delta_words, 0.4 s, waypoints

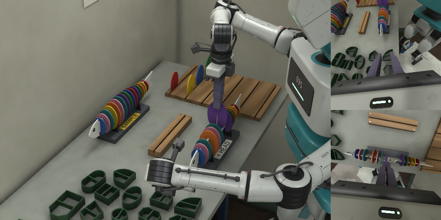R 175 952 1507, 0 100 0, 46 0 89, 3. L 45 994 1156, 21 71 67, 95 0 -30, 30. Base. Camera 2007, 0 54 84, 100 0 0

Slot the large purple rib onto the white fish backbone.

R left 1 down 25 tipaway 0 close 3
